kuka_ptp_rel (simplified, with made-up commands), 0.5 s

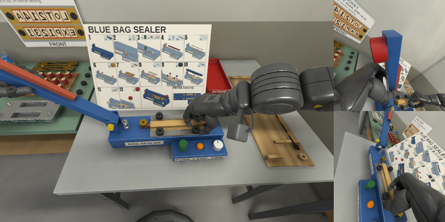R joints 135 55 -120 135 -97 43 -146, 395 -114 88, 0 1 -100, 65 76 1, 18, tips 15 24 124, 16 70 125, 7 44 74, -10 40 66, -21 39 59. L joints 97 97 -83 117 164 -36 11, 432 269 243, -3 -99 -17, -100 3 0, 16, tips 15 -24 124, 15 -66 126, 6 -45 62, -10 -43 55, -22 -41 51. Torso joints 172. Base. Head -4 40. Camera 165 -5 448, 64 -5 -77, -7 -100 1

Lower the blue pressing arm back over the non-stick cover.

R: PTP_REL {A1 -0.20, A2 -0.10, A3 0.02, A4 0.44, A5 -1.41, A6 0.36, A7 2.12}
R: GRIP(8.3)
R: SET_thumb({thumb_x 0.2, thumb_y 6.0, thumb_z 0.0})
R: SET_index({index_x 0.1, index_y -8.5, index_z 0.1})
L: GRIP(1.1)
